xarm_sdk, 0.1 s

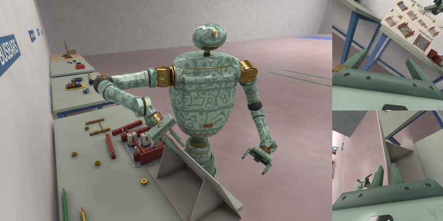R 470 -244 1108, 50 59 -64, 32 -81 -50, 24. L 327 206 825, 58 -81 -7, -76 -57 33, 110. Base. Camera 1020 -368 1532, -89 13 -43, 15 99 -2
right.set_servo_cartesian([469.7, -244.3, 1108.0, -142.1, -36.3, -3.4])
right.set_gripper_position(184)
left.set_servo_cartesian([327.1, 205.9, 825.5, 102.1, -70.5, 24.1])
left.set_gripper_position(850)
base.move(0.0, 0.0, 0.0)

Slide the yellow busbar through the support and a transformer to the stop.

right.set_servo_cartesian([463.9, -256.0, 1124.5, -141.4, -36.4, -3.8])
left.set_servo_cartesian([327.0, 205.8, 825.6, 102.0, -70.5, 24.2])
